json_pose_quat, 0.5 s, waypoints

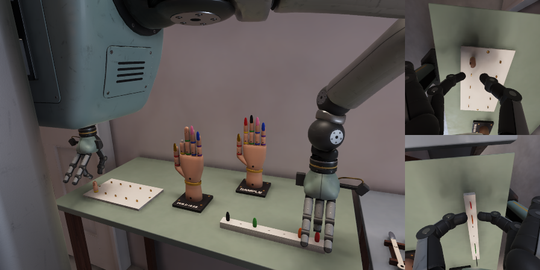R 360 -398 67, -8 0 -100, -100 1 8, 16, tips 0 -18 129, 23 103 129, 0 16 131, -23 102 129. L 367 370 93, -1 0 -100, 100 0 -1, 26, tips 0 23 145, 23 -102 129, 0 -21 146, -23 -103 129. Base. Camera -251 -394 473, 86 43 -27, 43 -90 -5
{"right": {"position": [0.360, -0.398, 0.067], "rotation": [0.029, 0.703, -0.710, -0.030], "gripper": 0.016, "thumb": [0.000, -0.018, 0.129], "index": [0.023, 0.103, 0.129], "middle": [0.000, 0.016, 0.131], "ring": [-0.023, 0.102, 0.129]}, "left": {"position": [0.367, 0.370, 0.093], "rotation": [0.001, -0.708, -0.706, 0.004], "gripper": 0.026, "thumb": [0.000, 0.023, 0.145], "index": [0.023, -0.102, 0.129], "middle": [0.000, -0.021, 0.146], "ring": [-0.023, -0.103, 0.129]}, "base": [0.000, 0.000, 0.000]}

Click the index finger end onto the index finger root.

{"right": {"position": [0.360, -0.398, 0.068], "rotation": [0.028, 0.703, -0.710, -0.031], "ring": [-0.023, 0.102, 0.130]}, "left": {"position": [0.365, 0.382, 0.083], "rotation": [0.000, -0.707, -0.707, 0.002], "gripper": 0.027, "index": [0.023, -0.103, 0.129], "middle": [0.000, -0.020, 0.147]}}
